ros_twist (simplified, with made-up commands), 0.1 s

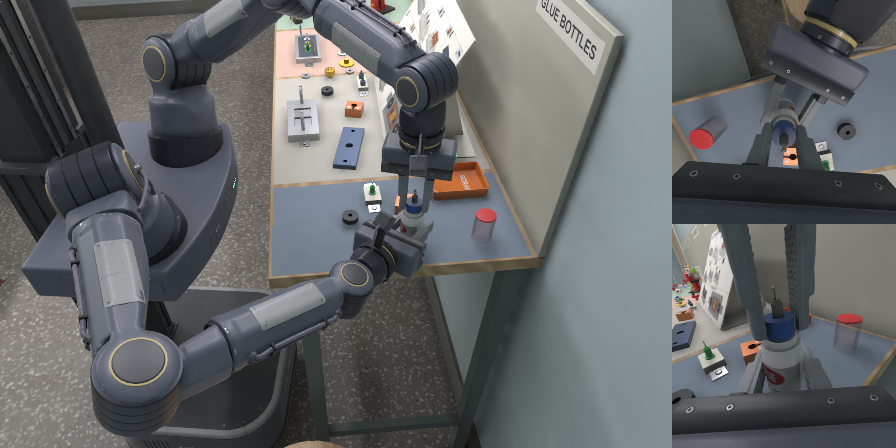R 553 -100 42, 49 85 -17, 87 -50 0, 40. L 547 -111 98, 0 0 -100, -98 18 0, 27. Base. Camera 486 -771 681, -8 72 -69, 100 8 -3

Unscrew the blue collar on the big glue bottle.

right_twist: {linear: {x: 0.000, y: 0.000, z: 0.000}, angular: {x: 0.00, y: 0.00, z: 0.00}}
right_gripper: {position: 0.032}
left_twist: {linear: {x: 0.000, y: 0.000, z: 0.000}, angular: {x: 0.00, y: 0.00, z: 2.05}}
left_gripper: {position: 0.017}
cmd_vel: {linear: {x: 0.000, y: 0.000}, angular: {z: 0.00}}
